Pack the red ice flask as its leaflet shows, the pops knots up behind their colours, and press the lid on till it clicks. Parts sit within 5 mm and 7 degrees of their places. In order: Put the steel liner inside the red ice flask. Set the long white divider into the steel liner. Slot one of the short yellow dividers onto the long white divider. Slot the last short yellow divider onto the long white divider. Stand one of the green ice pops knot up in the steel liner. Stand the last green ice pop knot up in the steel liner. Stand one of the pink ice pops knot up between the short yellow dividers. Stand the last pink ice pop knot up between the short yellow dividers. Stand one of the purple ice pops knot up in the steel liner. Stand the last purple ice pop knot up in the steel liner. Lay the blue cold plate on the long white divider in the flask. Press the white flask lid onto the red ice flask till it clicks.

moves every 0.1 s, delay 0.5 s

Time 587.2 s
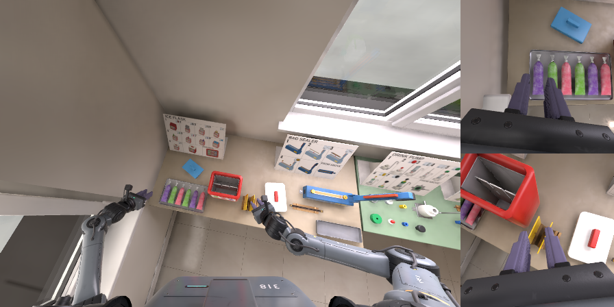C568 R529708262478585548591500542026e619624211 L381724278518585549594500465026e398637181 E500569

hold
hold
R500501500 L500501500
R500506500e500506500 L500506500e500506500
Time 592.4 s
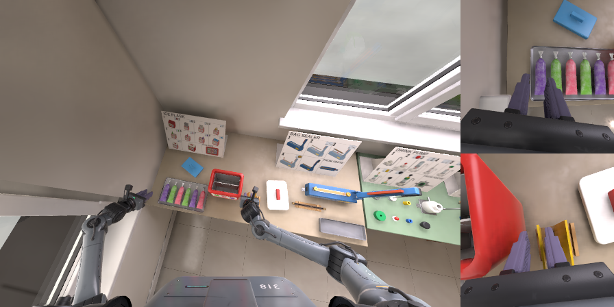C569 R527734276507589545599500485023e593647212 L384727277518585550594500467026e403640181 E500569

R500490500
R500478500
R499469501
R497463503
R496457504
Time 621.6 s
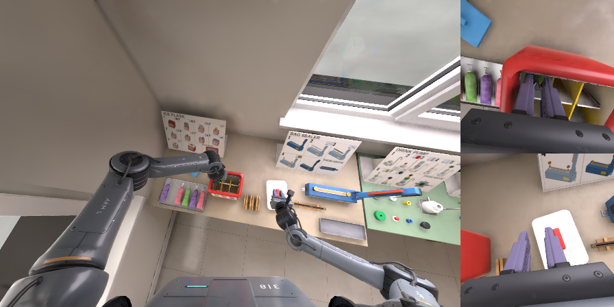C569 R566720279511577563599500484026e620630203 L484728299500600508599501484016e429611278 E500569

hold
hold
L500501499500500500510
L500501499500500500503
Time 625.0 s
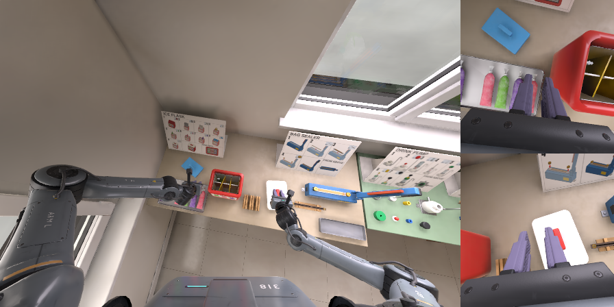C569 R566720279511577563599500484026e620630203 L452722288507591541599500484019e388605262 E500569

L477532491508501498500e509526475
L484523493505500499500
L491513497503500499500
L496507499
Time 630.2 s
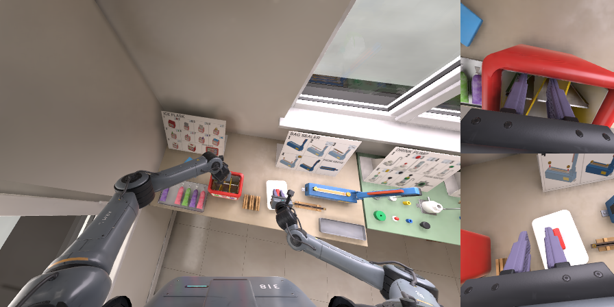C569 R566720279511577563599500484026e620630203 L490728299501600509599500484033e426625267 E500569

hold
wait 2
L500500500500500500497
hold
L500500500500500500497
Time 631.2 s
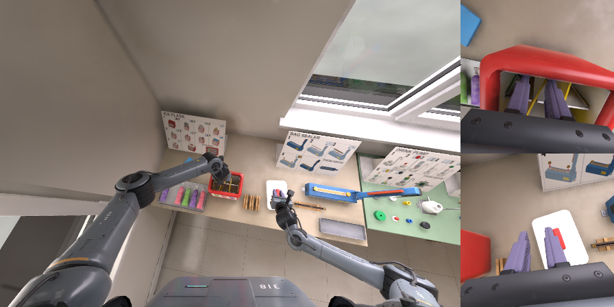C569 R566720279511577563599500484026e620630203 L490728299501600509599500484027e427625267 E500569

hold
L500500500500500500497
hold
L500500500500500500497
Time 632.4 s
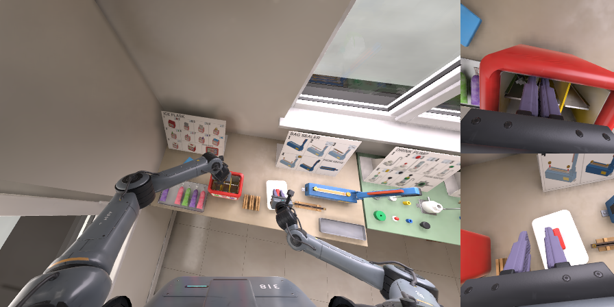C569 R566720279511577563599500484026e620630203 L490728299501600509599500484007e427625267 E500569

hold
L500500500500500500512
hold
hold
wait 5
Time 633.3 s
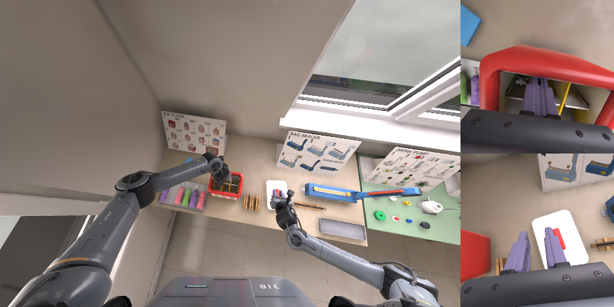C569 R566720279511577563599500484026e620630203 L490728299501600509599500484008e427625267 E500569

L500488500
L500476500
L499469501
L498470499
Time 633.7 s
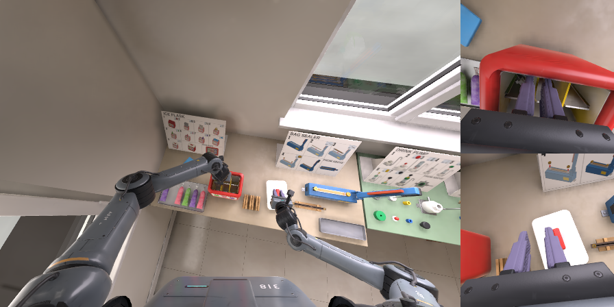C569 R566720279511577563599500484026e620630203 L490728299501600509599500484014e427625267 E500569

L491479497502500500500
L481490495505501499500
L467495490508500499500
L457494487511500498500
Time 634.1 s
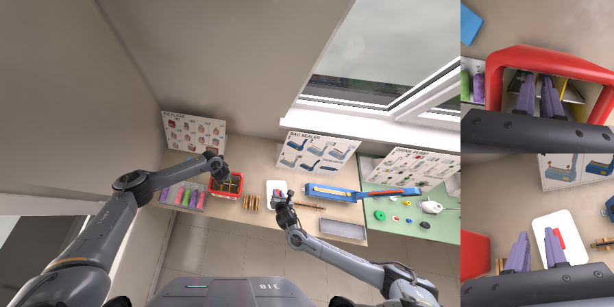C569 R566720279511577563599500484026e620630203 L490721299501600509599500484014e423623268 E500569

L454494486513501497500
L456495486512500498500
L466501489509500498500
L475509493507500498500
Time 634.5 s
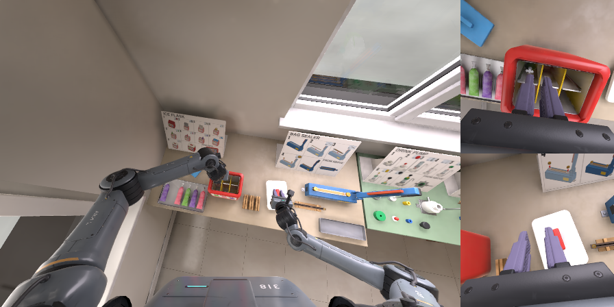C569 R566720279511577563599500484026e620630203 L484713297502599515599500484014e411621265 E500569

L476522493507500499500
L474532491508500499500
L470538490509500498500
L468540491509500498500
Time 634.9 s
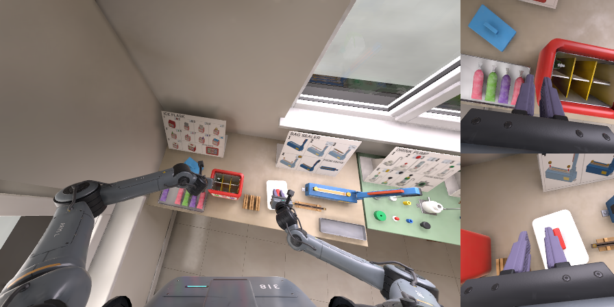C569 R566720279510577563599500484026e620630203 L465711291505595532599500484014e388615254 E500569

L468541491509501498500
L469541491510501498500
L470539491509500499500
L473537491508500499500
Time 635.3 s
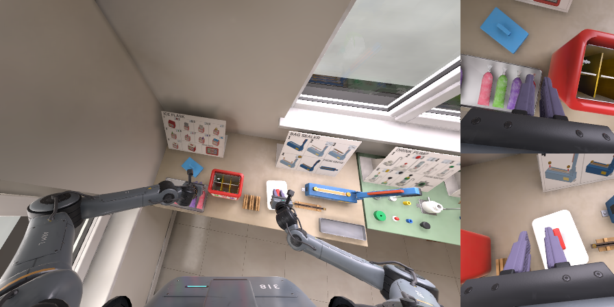C569 R566720279511577563599500484026e620630203 L454722288507591542599500484014e382614247 E500569

L480528494507501499500
L487518495504501499500
L493509498502500499500
L497504499e504503501
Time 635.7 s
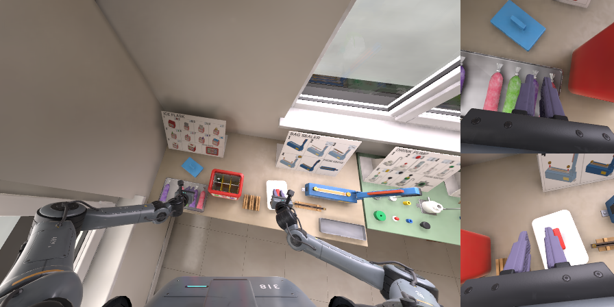C569 R566720279511577563599500484026e620630203 L439739283509584554599500484014e384621241 E500569

hold
L500500501
hold
hold
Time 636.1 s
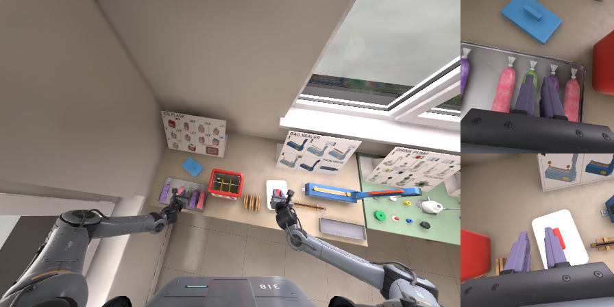C569 R566720279511577563599500484026e620630203 L431750281510579560599500483014e388627237 E500569

L501506507500500500512
L502513514
L503518519
L503519520
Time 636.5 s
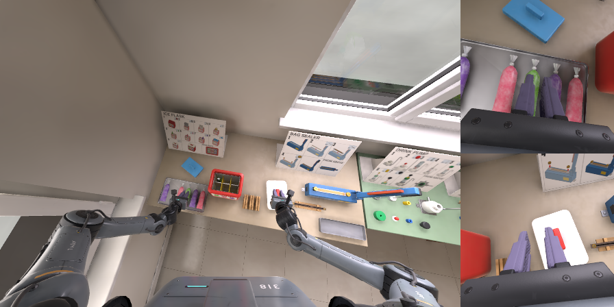C569 R566720279511577563599500484026e620630203 L431751281510579560599500483014e389627238 E500569

L502518519500501500500
L502515517
L501513514
L501511512
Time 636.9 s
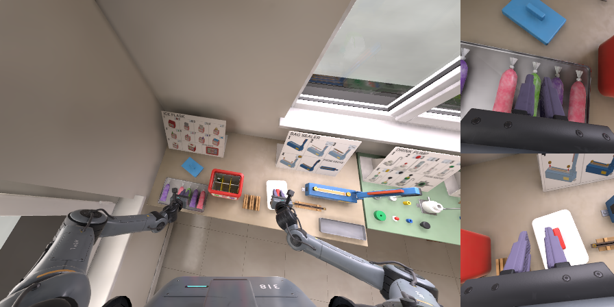C569 R566720279511577563599500484026e620630203 L432754285511579561599500483017e394631239 E500569

L501509510
L501507507
L501504504
L500502503
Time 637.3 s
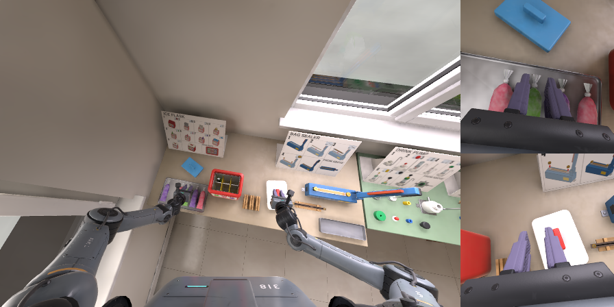C569 R566720279511577563599500483026e620630203 L432762293511579561598500482026e402636240 E500569

hold
hold
hold
L500500500
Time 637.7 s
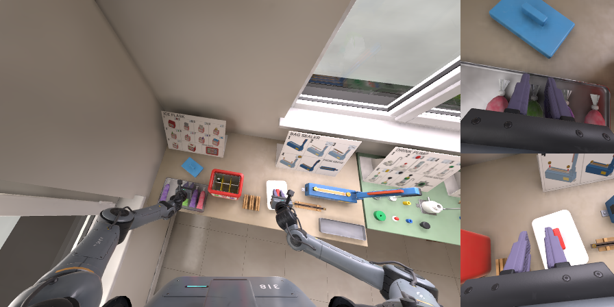C569 R566720279511577563599500484026e620630203 L433766297511579561598500482026e408638240 E500569

L500500500500500500497
L500501501
L500502502
L500501502500500500496
hold
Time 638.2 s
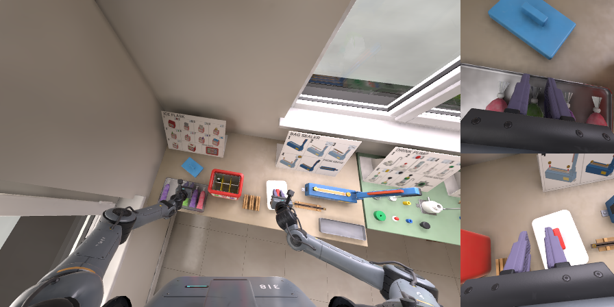C569 R566720279511577563599500484026e620630203 L433766298511579561598500482026e408639240 E500569

L500500500500500500497
hold
L501500500500500500497
hold
L500500500500500500497
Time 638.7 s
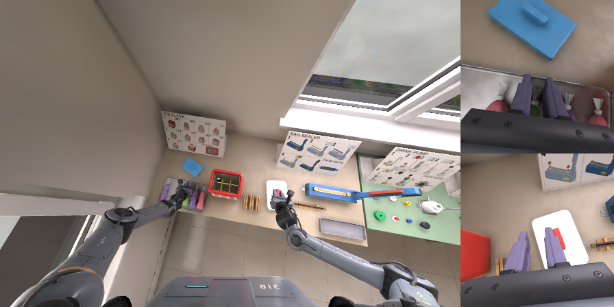C569 R567720279511577563599500484026e620630203 L433766298511579561598500482022e409639240 E500569

hold
hold
L500491498500500500496
L499480496500500500509
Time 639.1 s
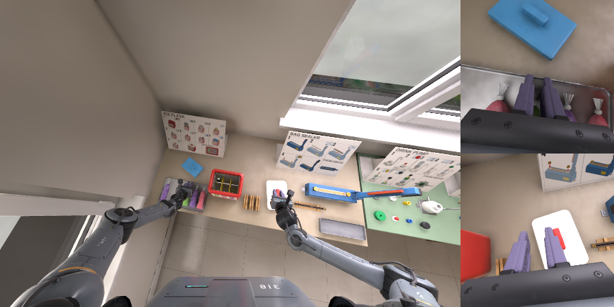C569 R566720279511577563599500484026e620630203 L433766298511579561598500482016e409639240 E500569

L496467492
L496459485499500500500
L495458476495500501500e456464504
L495462470491500501500e461464502
L494471467488500502500
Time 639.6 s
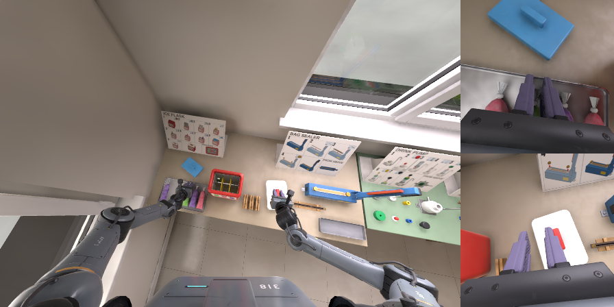C569 R567720279511577563599500484026e620630203 L433762297511579561598500483016e403636241 E500569

L494479464485501503500
L494485464484501503500
L494489466484500503500
L494494468483500503500
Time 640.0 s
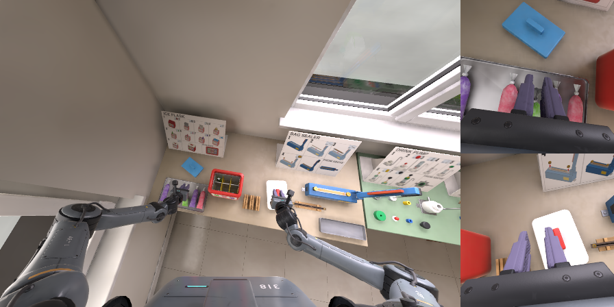C569 R566720279511577563599500484026e620630203 L431744288509583555599500483016e384620243 E500569

L495498472483500503500
L495500475483500503500
L496502479484500503500
L497502488490500502500
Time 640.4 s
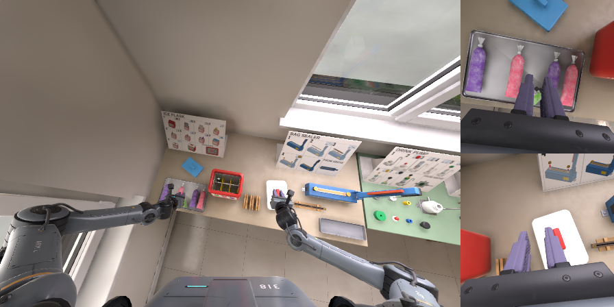C569 R566720279511577563599500484026e620630203 L428737272506593535598500482016e375611241 E500569

L499501496
hold
hold
L500489500500500500507
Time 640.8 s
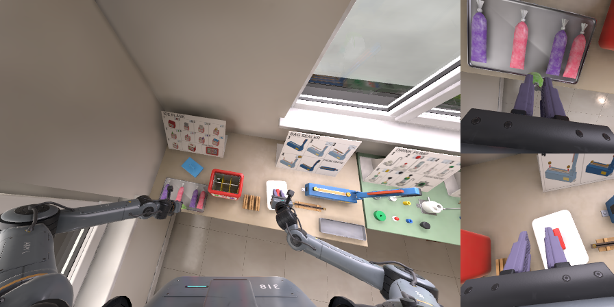C569 R566720279511577563599500484026e620630203 L426736262502599512598500482016e375608242 E500569

L500478500
L501472501
L504470503e492484501
L513468506
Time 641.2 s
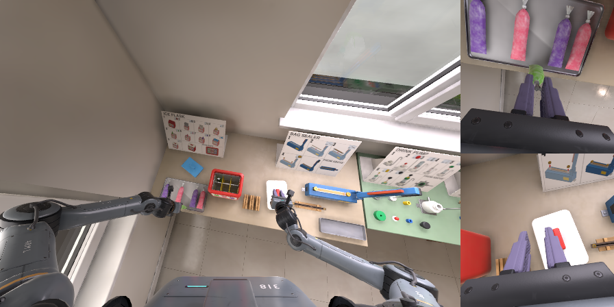C569 R566720279511577563599500484026e620630203 L426736261502600509598500482016e375608243 E500569

L521466511
L527462513
L530459514499499501500
L530457515
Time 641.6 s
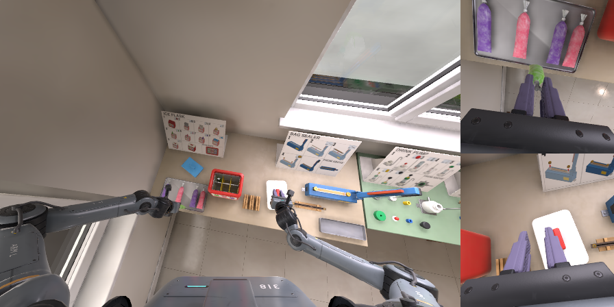C569 R566720279511577563599500484026e620630203 L427725261502600509598500482016e371602242 E500569

L531457516
L531457515500500500500e521491532
L532458515e525487536
L536462517e534480543
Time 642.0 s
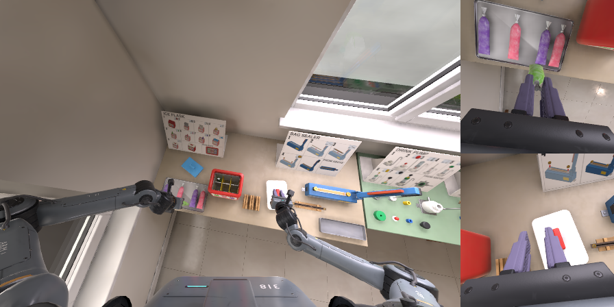C569 R566720279511577563599500484026e620630203 L438708266501600509598500483016e373599248 E500569

L540469519e544471548
L545479521500499501500e552468548
L546488522e556470541
L544495521e550483528
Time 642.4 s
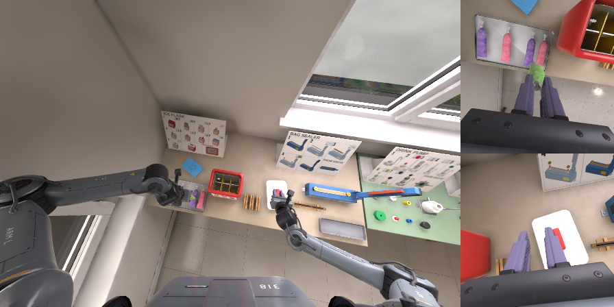C569 R566720279511577563599500484026e620630203 L451689273501600509599500483016e381595261 E500569

L538498519e540495517
L525503512
L512506506
L504505502
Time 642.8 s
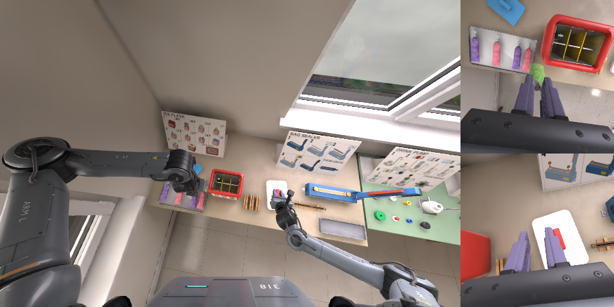C569 R567720279511577563599500483026e620631203 L470679282500600509599501484016e402582281 E500569

L502503501
hold
hold
hold
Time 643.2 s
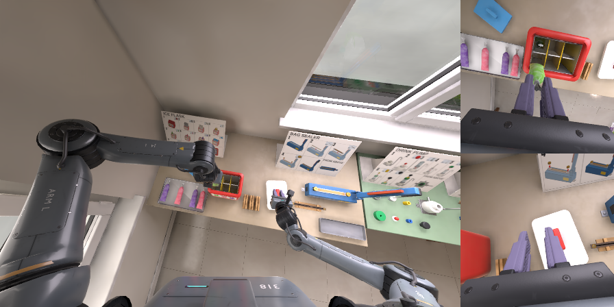C569 R566720279511577563599500484026e620630203 L481680288500600509599501484016e414582286 E500569

L500510499500499500500
L500520498499499501500
L500524498
L500525500
L500530500
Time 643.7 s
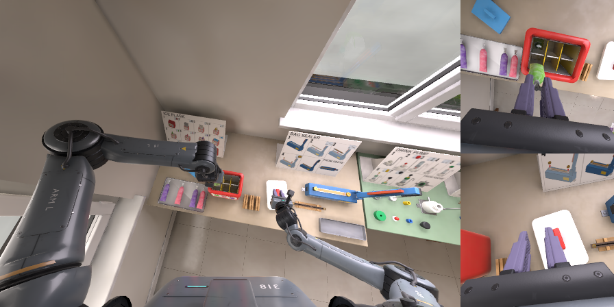C569 R566720279511577563599500484026e620630203 L482681288500600509599501484016e415582286 E500569

L500536500
L500541500
L500543500
L499545500e510523493
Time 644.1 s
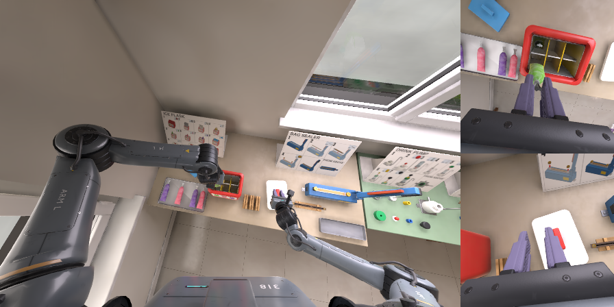C569 R567720279511577563599500484026e620630203 L482689287499600508599502485016e417588285 E500569

L500543500e511521493
L500535500
L500526500
L499519500
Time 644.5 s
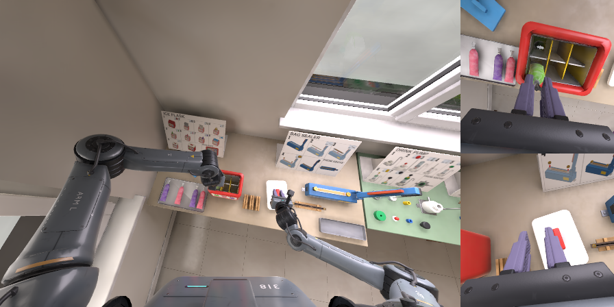C569 R566720279511577563599500484026e620630203 L482706287499600508599502485016e420599282 E500569

L500515500
L500512500
L500510500
L500507500
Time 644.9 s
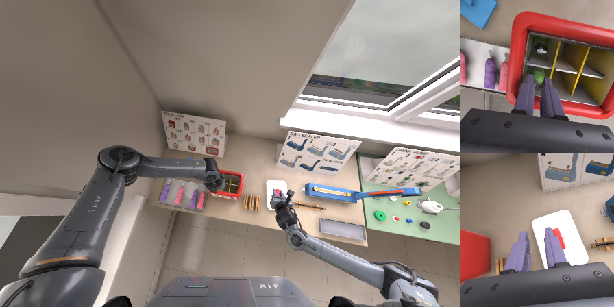C569 R567720279511577563599500484026e620630203 L482723287499600508599502485016e425607280 E500569

L500504500
L500501500
hold
hold
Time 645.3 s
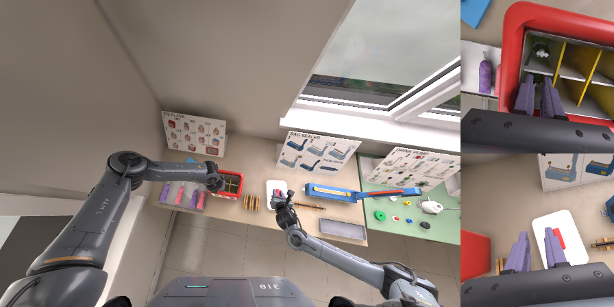C569 R567720279511577563599500484026e620630203 L482730287499600508599502485016e426611278 E500569

L500500500500500500510
L500500500500500500503
hold
hold
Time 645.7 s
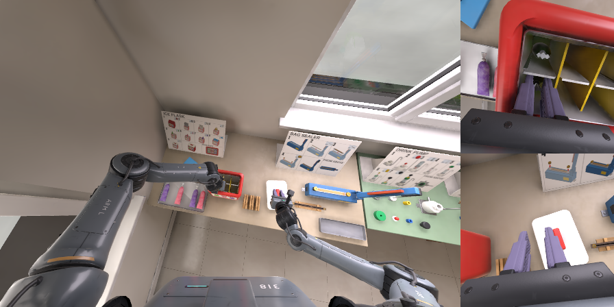C569 R566720279511577563599500484026e620630203 L482731287499600508599502485016e427611278 E500569

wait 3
L500494500
L500487500
L499481501
L499477501
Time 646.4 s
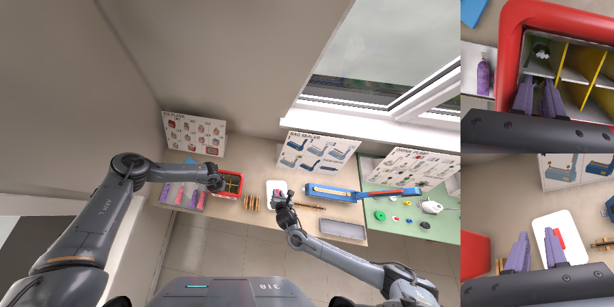C569 R566720279511577563599500484026e620630203 L482731287500600508599502485018e427611278 E500569

L500471500
L499469500
L492477500501500500500
L483488499504500499500e480488500
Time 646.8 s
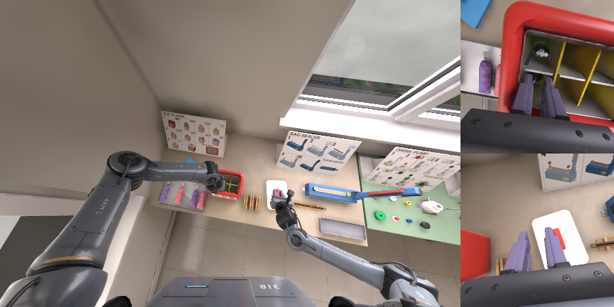C569 R566720279511577563599500484026e620630203 L482726287499600509599502485019e425608279 E500569

L469493497508500498500e467487495
L458493497511501498500e455487488
L458494497510501498500
L464498498509501498500e456495479
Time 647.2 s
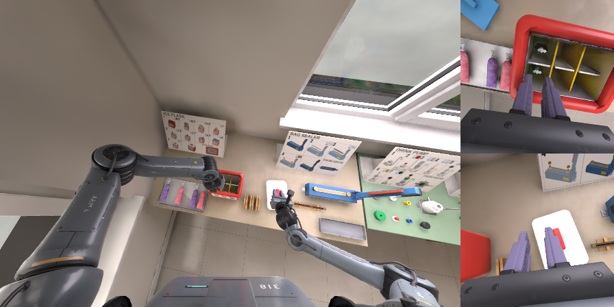C569 R567720279511577563599500484026e620630203 L481714288500600509599502485019e419602281 E500569

L471509499508501498500e460508472
L472521498507500498500e465517467
L469529498508500498500e469521463
L465534498510501498500e472522461
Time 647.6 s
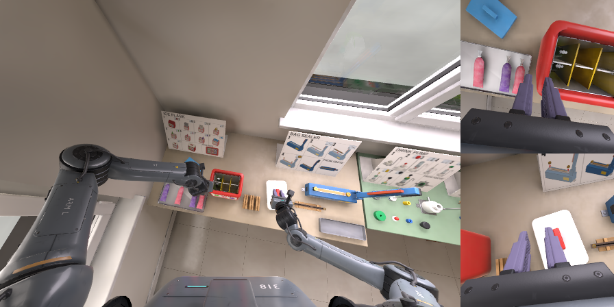C569 R566720279510577563599500484026e620630203 L465711286503597523599501484019e402597276 E500569

L462537497510501498500e478523460
L461537498510501497500e485523462
L462536499511501497500e492523467
L463535498511501498500e499524472
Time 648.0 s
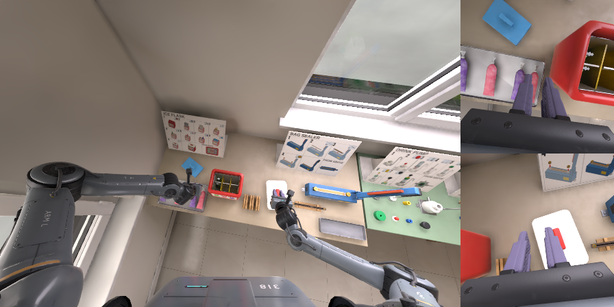C569 R567720279511577563599500484026e620630203 L452719286505594534599500484019e387602263 E500569

L464535497511501498500
L467533498510501498500
L476524499507501498500
L485515499505501498500
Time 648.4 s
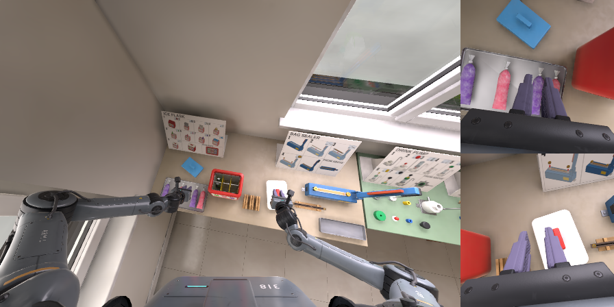C569 R566720279511577563599500484026e620630203 L435735285508588547598500482019e380612247 E500569

L492509499e503509490
L497505499e500506491
hold
hold
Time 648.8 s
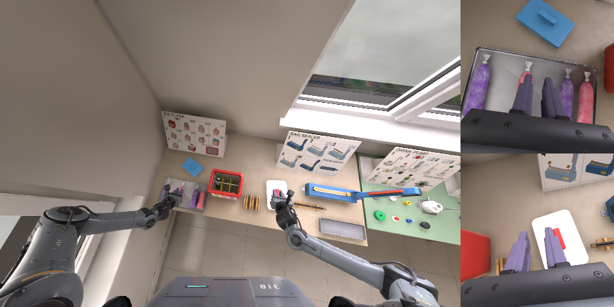C569 R566720279511577563599500484026e620630203 L421748283511580558598500481019e384622239 E500569

hold
hold
hold
hold
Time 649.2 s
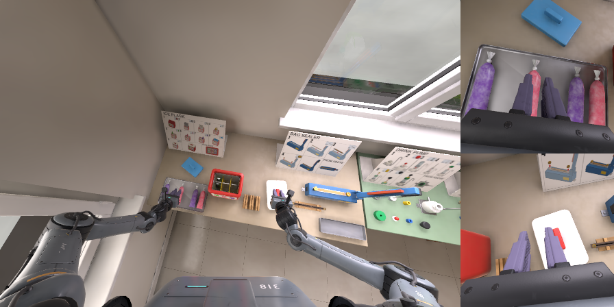C569 R566720279511577563599500484026e620630203 L418751283512579560598500481019e384624236 E500569

hold
L501500501
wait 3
L508492500498500501500
L517484501495500501500
L526475503492499501500
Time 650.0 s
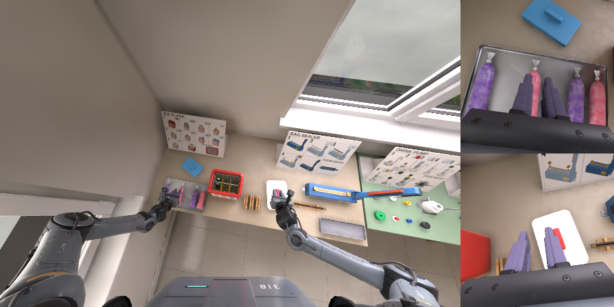C569 R566720279511577563599500484026e620630203 L419751283512579560598500481019e384624236 E500569

L532469503490499502500
L537466504490500502500
L538466503489500502500
L537466503488499502500
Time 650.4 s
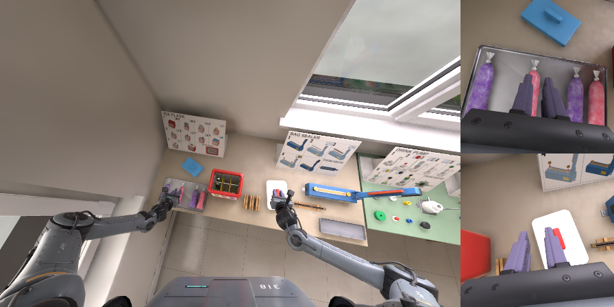C569 R566720279511577563599500484026e620630203 L421748283511580558598500481019e382621238 E500569

L538465503489499502500
L539465503489499502500
L539467503488500502500e520500526
L542474504487500502500e533506532
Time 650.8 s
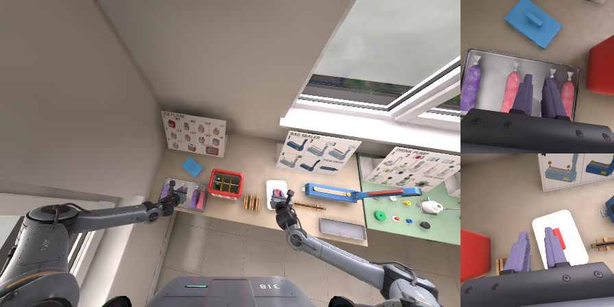C569 R566720279511577563599500484026e620630203 L435735285509588547598500482019e379613243 E500569

L546482504486499503500
L549493503485498503500
L549501503485498503500
L540505502487499503500
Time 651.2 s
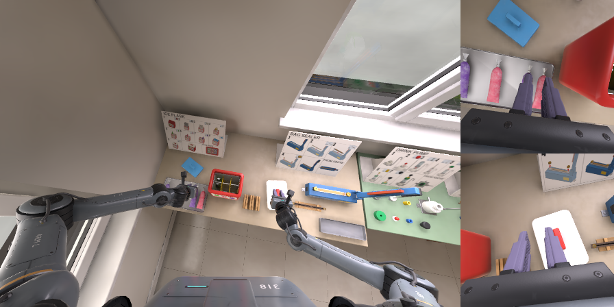C569 R566720279511577563599500484026e620630203 L452719286506595532598500483019e383611252 E500569

L529507501491500502500
L515511500495500501500
L506512500
L501509500
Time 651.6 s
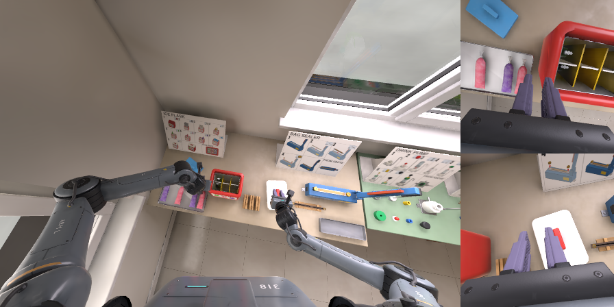C569 R567720279511577563599500483026e620630203 L472713288502599512599499484019e405617265 E500569

L500505500
hold
hold
hold
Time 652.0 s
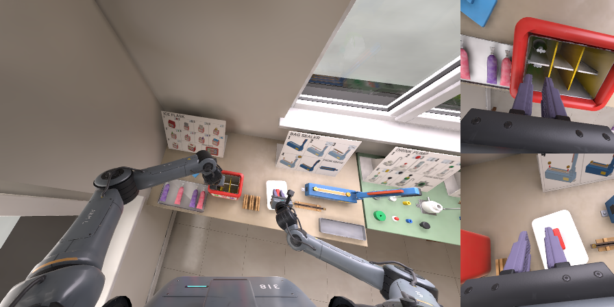C569 R566720279511577563599500484026e620630203 L482717289500600500599500484019e417620269 E500569

L500505500500500500482
L500511500
L500513499
L500512499
